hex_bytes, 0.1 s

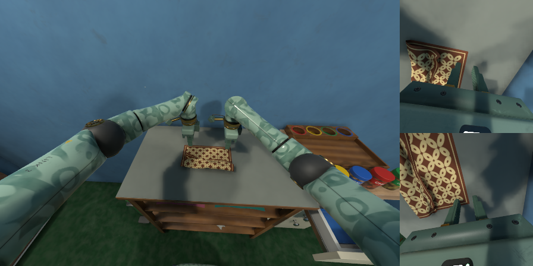R 130 479 420, 0 100 2, 8 -2 100, 29. L -45 480 440, 2 100 -1, 8 1 100, 27. Base. Camera 653, 0 70 72, 100 0 0

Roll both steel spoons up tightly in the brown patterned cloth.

81B7FC840800800800BCB8267D8840800800800C1B800800800
